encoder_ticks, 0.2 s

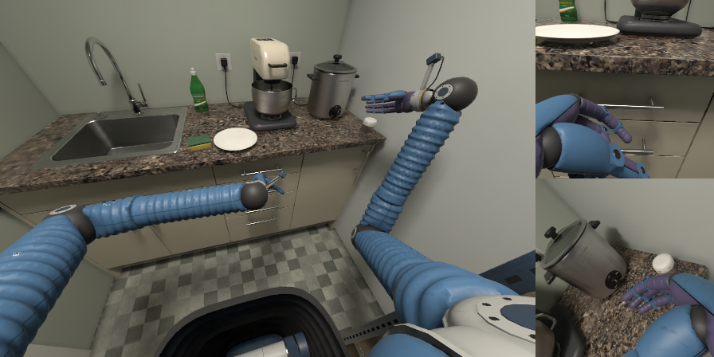R joints 40 21 34 119 38 -104 82, 677 -545 1122, 69 67 -27, 55 -73 -41, 116, tips 15 -27 139, 23 111 142, 6 111 142, -11 111 137. L joints 69 22 -88 120 13 -79 135, 606 -189 823, 24 -66 -71, -94 -34 0, 34, tips 16 -6 144, 15 -77 142, 6 -34 81, -8 -32 70. Torso joints 311. Camera 110 -24 1361, 70 -18 -69, -24 -97 2
2498,2291,2431,3401,2479,862,2986,116,15,-27,139,23,111,142,6,111,142,-11,111,137,2835,2299,1049,3415,2192,1144,3588,34,16,-6,144,15,-77,142,6,-34,81,-8,-32,70,311

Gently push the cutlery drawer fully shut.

done
